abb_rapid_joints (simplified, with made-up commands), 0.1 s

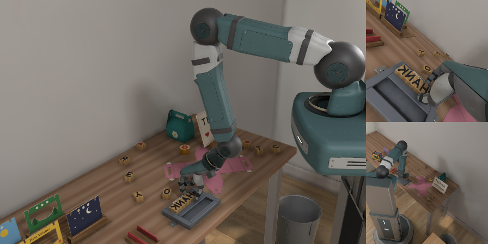R joints 19 71 125 -56 12, 438 -110 33, 9 10 -99, 88 -48 3, 16, tips 14 24 124, 15 67 125, 6 45 63. Torso joints 829. Base. Camera 347 900 811, 9 -89 -45, -100 -9 -3
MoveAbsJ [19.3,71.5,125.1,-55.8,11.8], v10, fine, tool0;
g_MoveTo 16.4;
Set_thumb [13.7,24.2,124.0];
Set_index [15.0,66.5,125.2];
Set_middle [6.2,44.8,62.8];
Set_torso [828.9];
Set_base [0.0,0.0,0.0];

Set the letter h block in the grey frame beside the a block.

MoveAbsJ [19.0,71.5,124.9,-55.7,12.0], v20, fine, tool0;
g_MoveTo 1.4;
Set_thumb [15.4,30.4,122.6];
Set_index [15.9,60.0,124.2];
Set_middle [6.2,44.8,62.7];
